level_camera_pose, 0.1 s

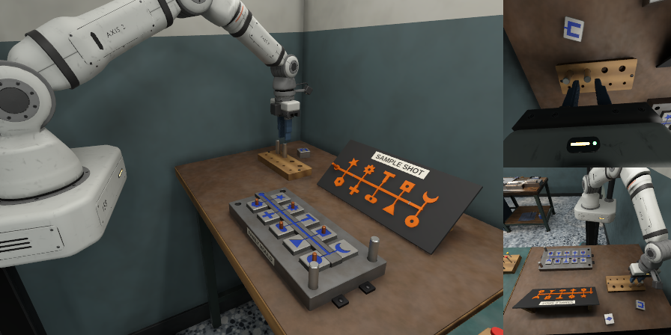R 100 296 952, 0 100 0, 45 0 -89, 29. Base. Camera 400, -2 40 92, 100 4 0
R525574488500600500545500411029 B500500500

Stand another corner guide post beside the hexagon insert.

R525575488500600500545500411029
